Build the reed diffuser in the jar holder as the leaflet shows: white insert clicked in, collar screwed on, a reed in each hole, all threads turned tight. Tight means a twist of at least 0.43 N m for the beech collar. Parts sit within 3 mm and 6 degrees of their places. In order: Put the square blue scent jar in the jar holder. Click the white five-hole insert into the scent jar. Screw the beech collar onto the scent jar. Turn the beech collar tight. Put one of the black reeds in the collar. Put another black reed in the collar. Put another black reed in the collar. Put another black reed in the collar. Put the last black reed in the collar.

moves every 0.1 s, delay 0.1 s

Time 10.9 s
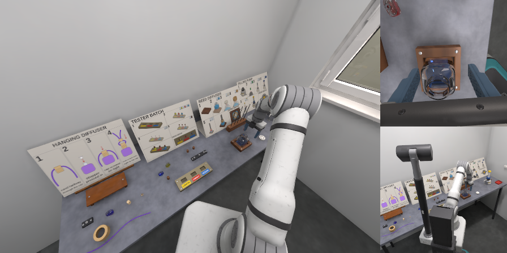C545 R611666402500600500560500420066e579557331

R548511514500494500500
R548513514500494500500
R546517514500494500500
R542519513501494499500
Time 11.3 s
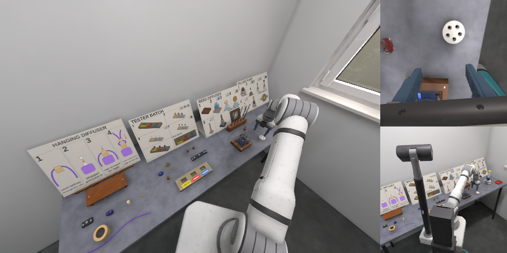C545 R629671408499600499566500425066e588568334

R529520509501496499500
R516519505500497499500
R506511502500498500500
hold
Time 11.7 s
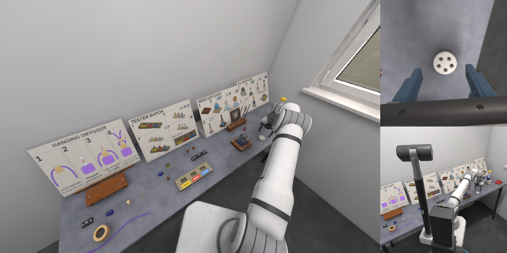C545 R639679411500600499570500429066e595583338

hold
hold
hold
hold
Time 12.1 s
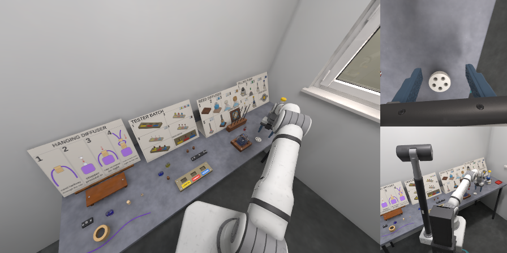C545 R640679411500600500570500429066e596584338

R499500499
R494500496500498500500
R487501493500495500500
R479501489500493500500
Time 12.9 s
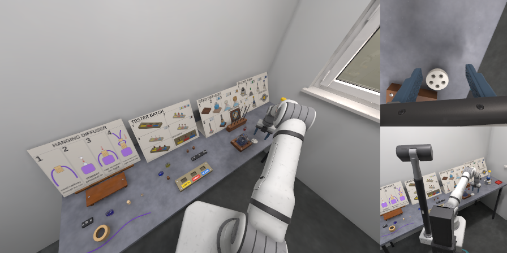C545 R629680405500600500579500439066e590572336

hold
hold
R500500500
R498501499
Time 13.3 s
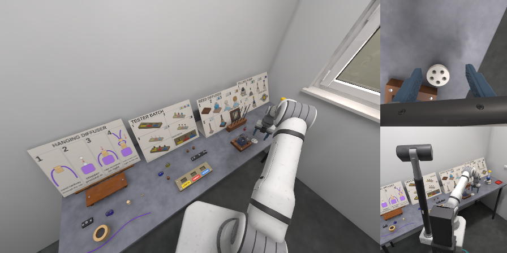C545 R628680405500600500580500440066e590571335

R491508496
R484515493
R484518493
R489516495500500500460
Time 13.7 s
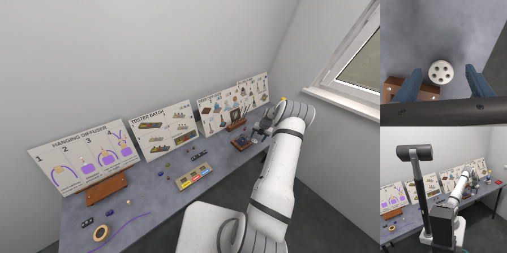C545 R624684403500600500580500439066e589571336

R495511497500500500460
R499506499500500500460
R500502499500500500460
R500500500500500500460
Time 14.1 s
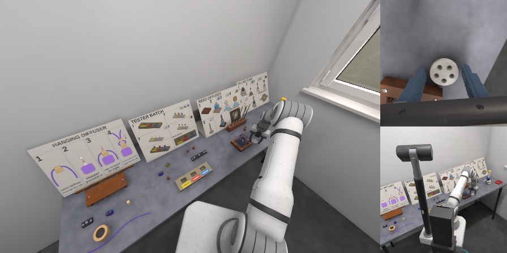C545 R622688402500600500580500439050e588572337

R500499500500500500460
R500499500500500500490
R500500499500500500490
R500500500500500500490
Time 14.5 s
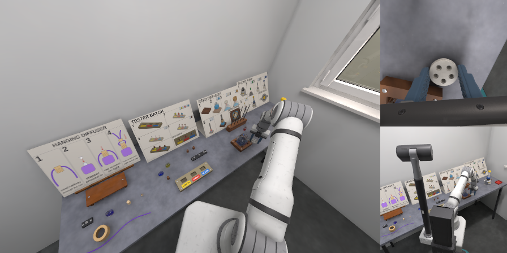C545 R622688402500600500580500439043e588572337

hold
hold
hold
R500488499
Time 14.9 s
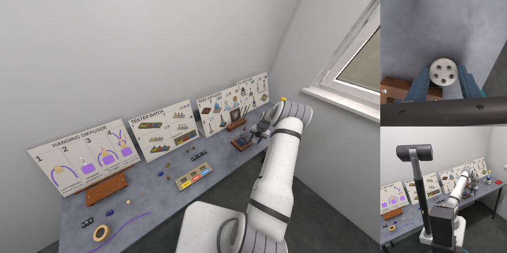C545 R622688402500600500580500439042e588572337

R500476499
R498463499500501500500
R494456499500503500500
R486453498500507500500
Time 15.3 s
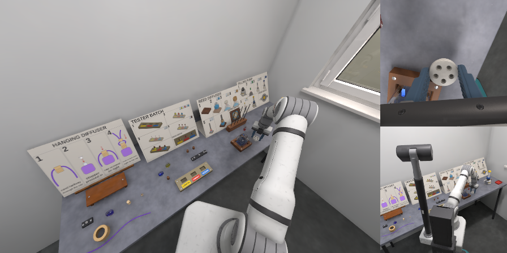C545 R620675401500600500578500438042e585563333

R478456497500511500500
R471466496500514500500
R467477495499516500500
R467486494499517501500
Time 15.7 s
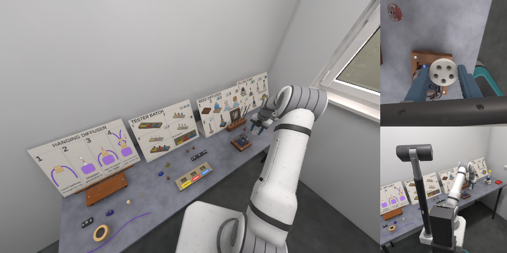C545 R611661400501600500567500426042e580554328

R468491494500517501500
R471497495500517500500
R476502497500517500500
R486508498500513500500
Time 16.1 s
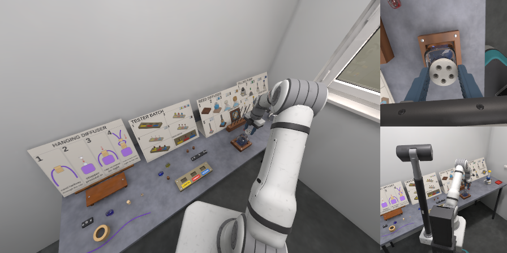C545 R598658398500600500547500411042e572547326

R495511499500509500500
R499508500
hold
hold
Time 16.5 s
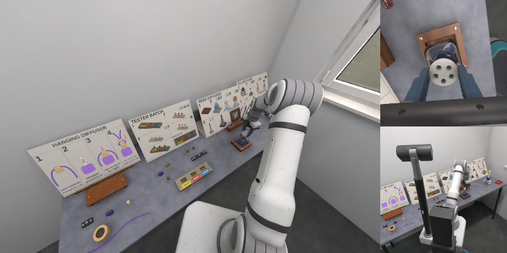C545 R596661398500600500536500407042e571548326

hold
R500506499
R499511499500499500500
R499512499
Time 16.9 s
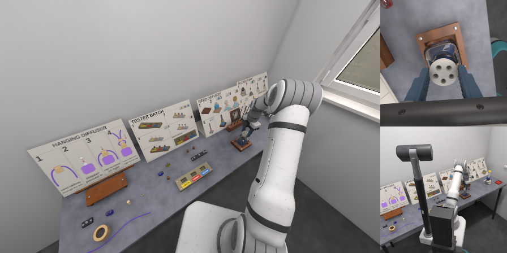C545 R596664397500600500537500407042e571549327

R499508500
hold
hold
R500500500
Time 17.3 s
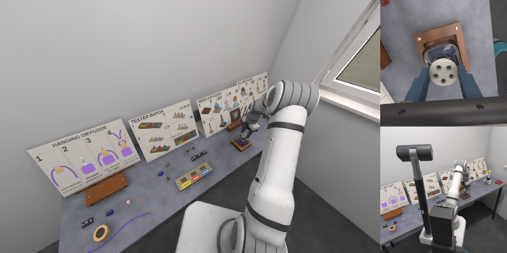C545 R595666397500600500537500407042e571550328

hold
hold
R500504500
R500508500
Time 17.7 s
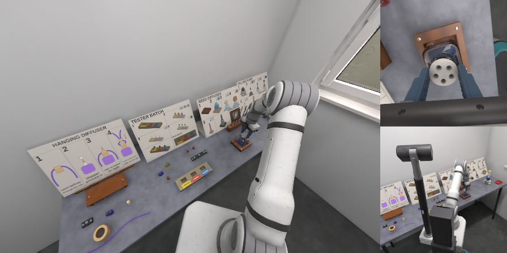C545 R595666397500600500537500407042e571550328

R500510500
R500510500
R500511500
R500510500
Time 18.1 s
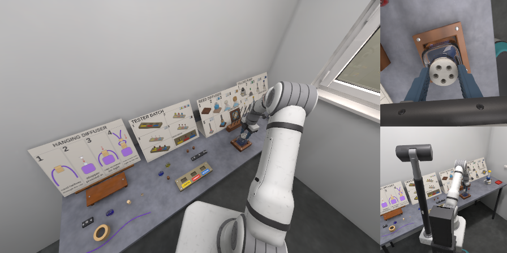C544 R596667398500600500537500407043e572551330

R500506500
R500502500
R500498500
R500495500
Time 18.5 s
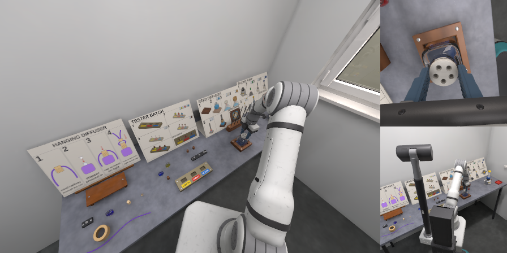C545 R595667397500600500537500407042e572551329

R500494500
hold
hold
hold
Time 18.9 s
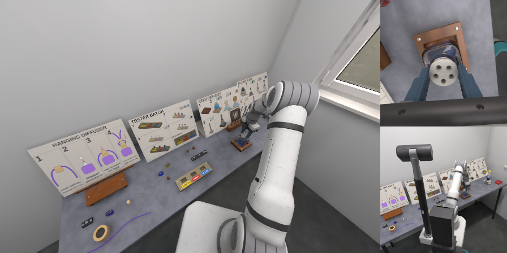C545 R595666397500600500537500407042e571550328

R500502499
R500504499500500500515
R500504500
hold
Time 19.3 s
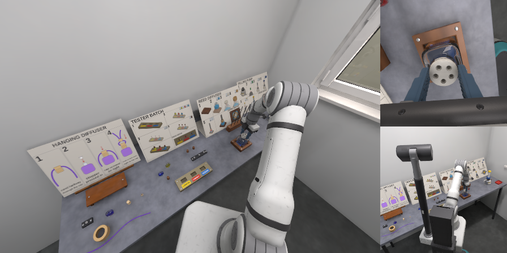C545 R595667397500600500537500407042e572551329

hold
hold
hold
hold
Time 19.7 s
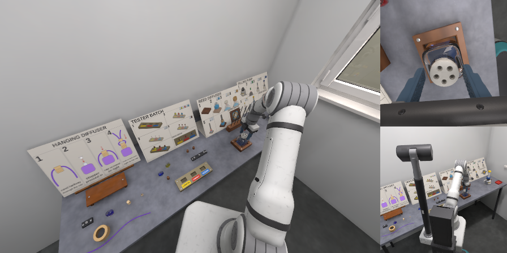C545 R595668398500600500537500407057e572551329

hold
R495488497500498500500
R488478494500496500522
R472478487500492500500
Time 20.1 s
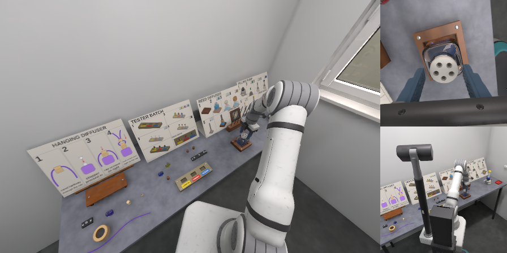C545 R594665397500600500539500408057e571550328

R458486480500489500500
R450493476500486500500
R448497475500486501500
R448500475500486501500
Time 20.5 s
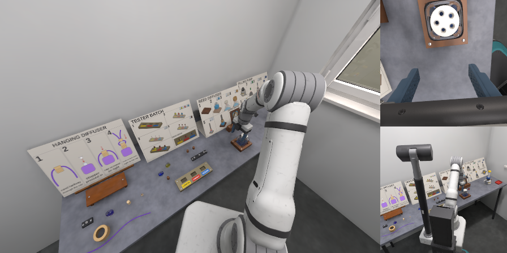C545 R574659387500600500556500417079e560538319

R448502476500486500500
R448503476500485500500
R449503476499485501500
R449502476499486501500
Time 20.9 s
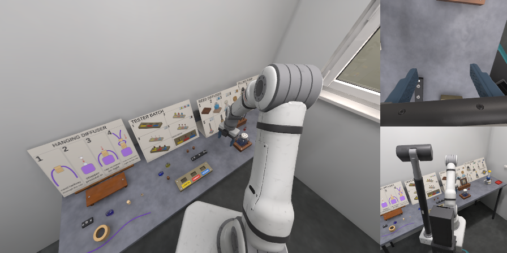C545 R554660378500600501571500429079e552534315

R448502475500486500500
R448502475500486500500
R449503475500486501500
R450503474499486501500
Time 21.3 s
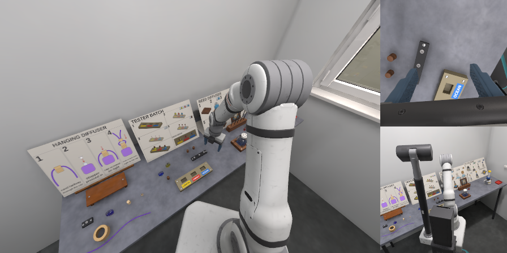C545 R530662366500600501585500448079e539530308

R450503473499485501500
R450502472500485501500
R451502472500486501500
R451502471500486500500
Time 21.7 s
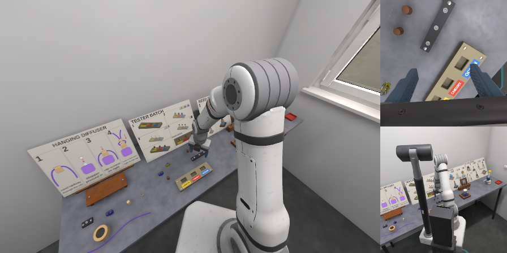C545 R509663354500600500594500467079e528529303

R451503471500486500500
R451503470499485501500
R452503469499485501500
R453503468500486501500
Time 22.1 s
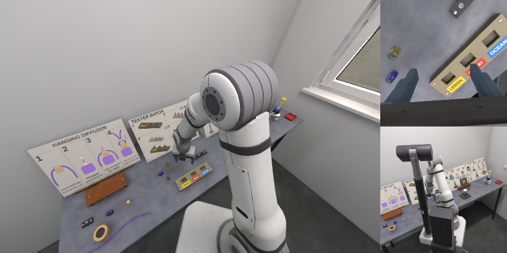C545 R491664343500600500599500485079e521529299

R453503468500486500500
R454503467499485500500
R454503466499485501500
R455502465500486501500
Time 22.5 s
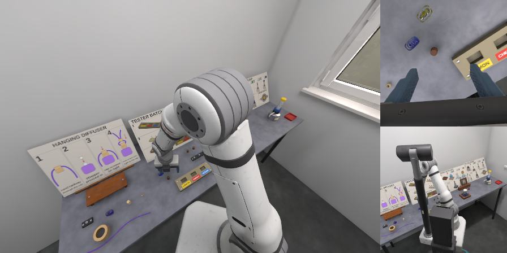C545 R471665328501600500600499507079e510530293

R455502465500486501500
R455503464499486500500
R456503463499486500500
R457503463500485501500
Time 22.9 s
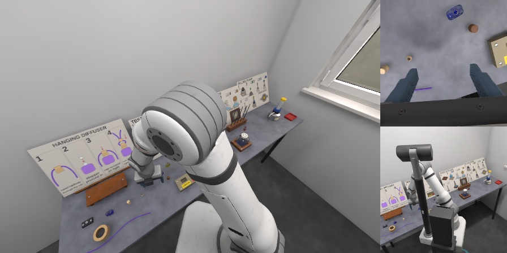C545 R452666313501600500596499527079e500532286

R457503462500485501500
R457503462499486501500
R457503462499486500500
R458503462499486500500
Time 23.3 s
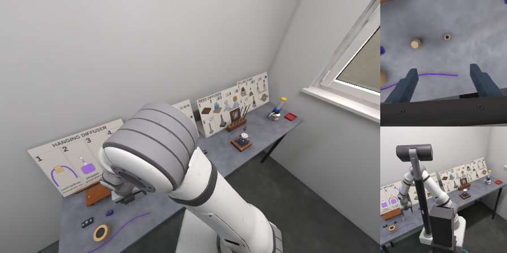C545 R435668296500600500588500547079e490536278

R458503461500486501500
R458503461500485501500
R458504462499485500500
R458507463499485500500
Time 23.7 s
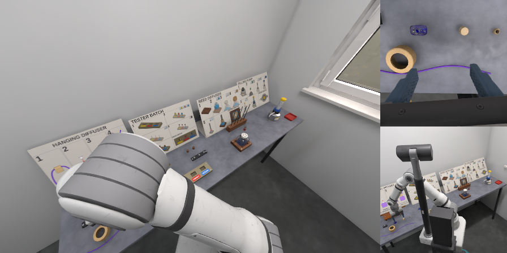C545 R415669278500600500574500567079e478543268

R461511465500485501500
R472515473500487501500
R483517484500490500500
R493511494499495500500
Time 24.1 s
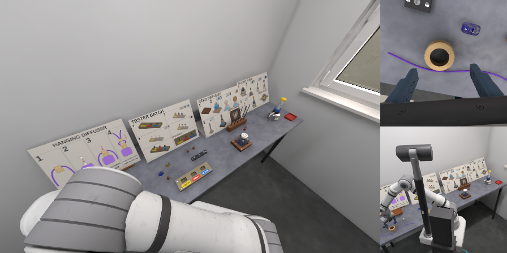C545 R402675266501600501560499580079e469552262

hold
R501500500500500501500
R500500500
hold
